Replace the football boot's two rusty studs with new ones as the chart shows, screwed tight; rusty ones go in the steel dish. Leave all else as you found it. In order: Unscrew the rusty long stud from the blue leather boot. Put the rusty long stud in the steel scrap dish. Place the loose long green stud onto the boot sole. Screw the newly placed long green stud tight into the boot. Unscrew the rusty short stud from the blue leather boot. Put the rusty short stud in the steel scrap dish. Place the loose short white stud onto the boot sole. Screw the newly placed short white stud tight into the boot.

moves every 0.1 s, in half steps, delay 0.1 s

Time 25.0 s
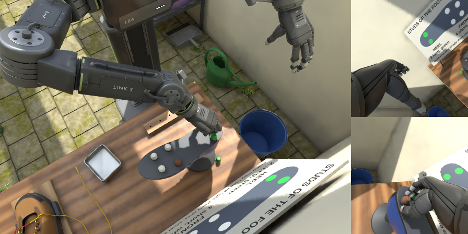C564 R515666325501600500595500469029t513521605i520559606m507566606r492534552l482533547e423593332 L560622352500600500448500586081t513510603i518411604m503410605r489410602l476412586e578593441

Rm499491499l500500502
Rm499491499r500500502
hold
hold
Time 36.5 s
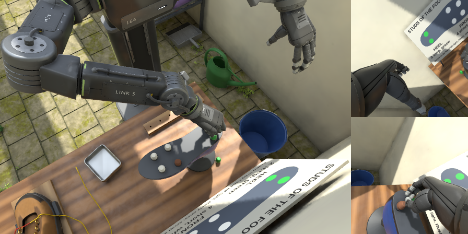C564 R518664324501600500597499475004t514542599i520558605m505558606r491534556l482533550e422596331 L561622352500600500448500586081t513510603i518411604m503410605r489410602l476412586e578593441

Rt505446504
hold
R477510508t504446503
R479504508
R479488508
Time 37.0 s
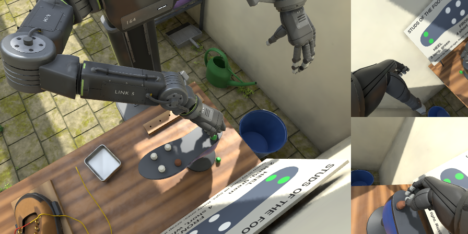C564 R517664324501600500597499475003t515542600i520558605m505558606r491534556l482533550e421596331 L561622352500600500448500586081t513510603i518411604m503410605r489410602l476412586e578593441

R479470508500498502500e494484505
R479474508t504447502
R479500508
R494522501t496504500
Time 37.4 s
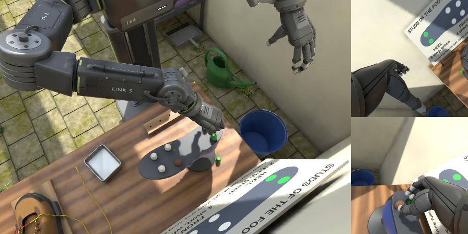C564 R515661325500600500597500475041t519504606i520558605m505558606r491534556l482533550e420593332 L560622352500600500448500586081t513510603i518411604m503410605r489410602l476412586e578593441

R504534498t494524501
R506530497t494527501
R500520502t497517499
Rt499508499
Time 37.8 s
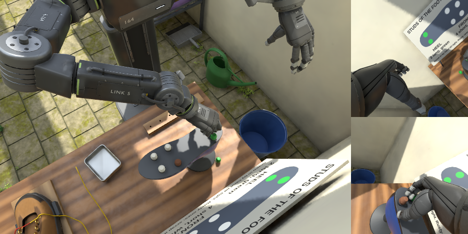C564 R515664325500600500597500476037t514508606i520558605m505558606r491534556l482533550e421596331 L560622352500600500448500586081t513510603i518411604m503410605r489410602l476412586e578593441

R494502505
hold
Rt500501500
R500500500
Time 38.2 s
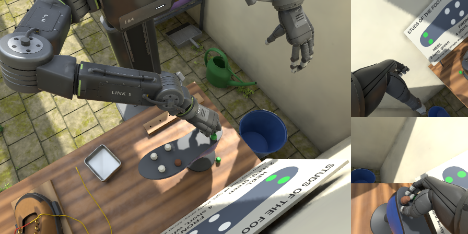C564 R515666325500600500597500476025t513520605i520558605m505558606r491534556l482533550e421596331 L560622352500600500448500586081t513510603i518411604m503410605r489410602l476412586e578593441

hold
hold
R498498502
Rt500504500i500496500m500496500
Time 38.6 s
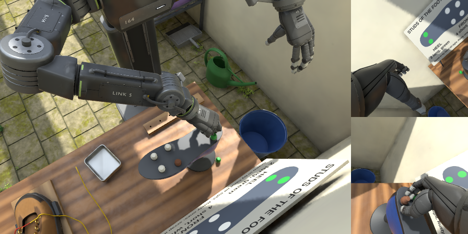C564 R515666325500600500597500476025t513521605i520558605m505558606r491534556l482533550e422596331 L560622352500600500448500586081t513510603i518411604m503410605r489410602l476412586e578593441

R500498502t500505500i500495500m500494500
Rt500505500i500495500
Rt500505500i500494500m500494500
Rt499500500i500494500m500494500
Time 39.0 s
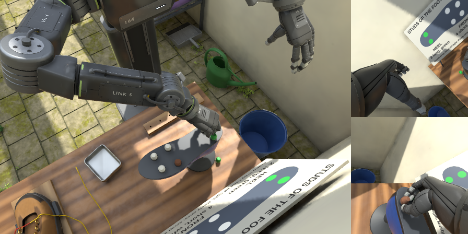C564 R515666325500600500597500476016t513524605i520554606m505553606r491534556l482533550e422596331 L560622352500600500448500586081t513510603i518411604m503410605r489410602l476412586e578593441

Rt501513496i499493498m500494497r500500499
Rt504534482i497483492m499485491r500500498l500500498
Rt509548464i495474485m498479484r500500497
R498498502500496500500t510545466i495473485m498483488l501500498
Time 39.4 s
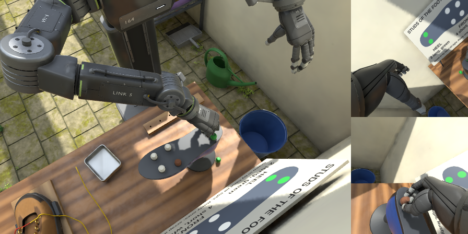C564 R515666325500600500597500476008t511528604i521552606m505545603r491534555l482533550e422596331 L560622352500600500448500586081t513510603i518411604m503410605r489410602l476412586e578593441

R501498506500482500500t512540467m499487491r500500498l501501498
R501500508500468500500t512538466i495472484m499485489r500500498
R499502510500458500500t511535469i495472484m498480488r500500498l500500498
R495500511500452500500t510533472i496475486m499481489r500500498l500500498
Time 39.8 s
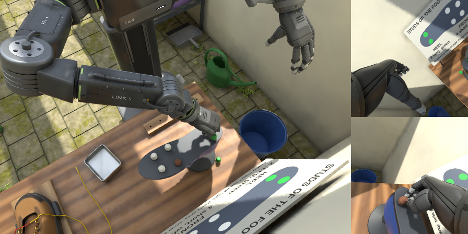C564 R516666324500600500598500481000t510541599i519549604m505543601r491534553l482533547e421598330 L560622352500600500448500586081t513510603i518411604m503410605r489410602l476412586e578593441

R493500513502450500500t509531476i496477488m499483491r500500498
R491502511502450500500t507526481i497481491m499484492r500500498l500501498
R491504509500450500500t504518489i497483493m499490496r500501498
R490504505500454500500t503512493i497484493m500497500r500500498
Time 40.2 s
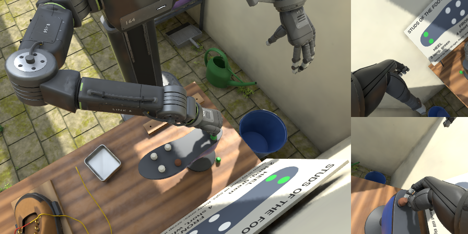C564 R517665325500600500599500511000t513549596i520547604m504534597r491534550l482534545e421605328 L561622352500600500448500586081t513510603i518411604m503410605r489410602l476412586e578593441

R492506501500468500500t502502499i498490496m500504503r500500501l500499501
Rt500484505i500502499m501516506l501498503
Rt500473507i501509500m501524507r500500505l500499505
Rt500469508i500509500l500500503
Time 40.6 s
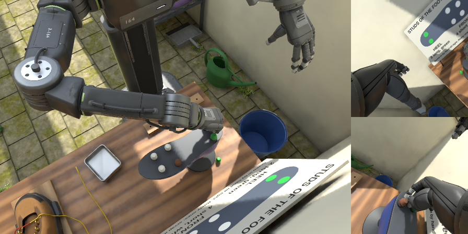C564 R517665325501600500595499531000t513549597i519548605m504534598r492534549l482534544e422610328 L560622353500600500448500586081t513510603i518411604m503410605r489410602l476412586e578593441

Rt499463509l500500502
Rt499458509r500500502l500500501
Rt500455508r500500502l500500501
Rt501451506l501500502
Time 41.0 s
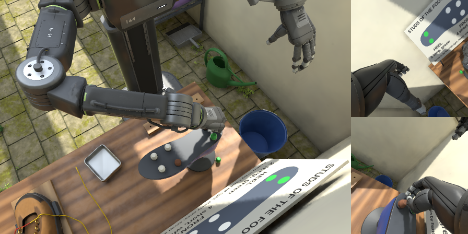C564 R518665325501600500595499532000t513545596i520557605m505556605r492534554l482533548e423611328 L561622353500600500448500586081t513510603i518411604m503410605r489410602l476412586e578593441

Rt502450506
Rt503451505
Rt502452504
Rt504452504
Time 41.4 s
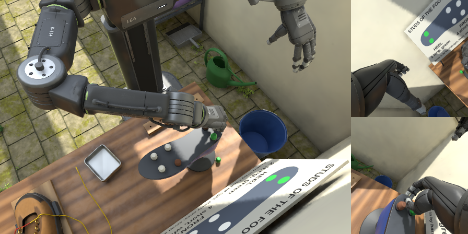C564 R519664326501600500595499532006t513539599i519557605m505557605r492534555l482533550e423610328 L561622353499600500448500586081t513510603i518411604m503410605r489410602l476412586e578593441

Rt504451504
Rt505451504
Rt504450503
Rt502450503
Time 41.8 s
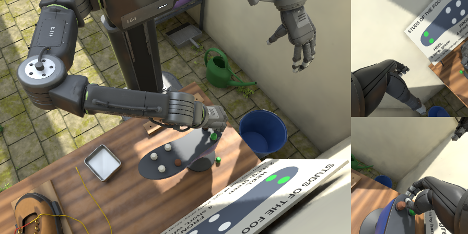C564 R519664326501600500595499532005t513540599i519557605m505557605r492534555l483533550e423610328 L561622353500600500448500586081t513510603i518411604m503410605r489410602l476412586e578593441

R476508496t501449503
R476500496t500449502e500496500
R475486494t499449502e496486502
R475470494t498450502
Rt505459499
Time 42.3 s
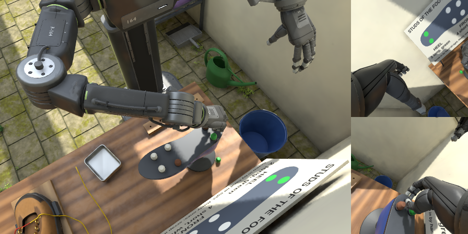C564 R518663325500600500595500532016t508529603i520557605m505557605r492534556l483533550e422609328 L561622352499600500448500586081t513510603i518411604m503410605r489410602l476412586e578593440

R496496502t503512501
R507520505500500502500t503526502
R506530503t500527501
R500526502t500515499
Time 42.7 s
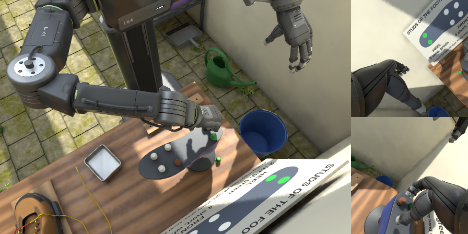C564 R514661325501600500595499532046t513499605i519557605m505557605r492534556l483533550e421608328 L559621352500600500449500586081t513510603i518411604m503410605r489410602l476412586e578593441

R496520500t499507499
hold
hold
hold
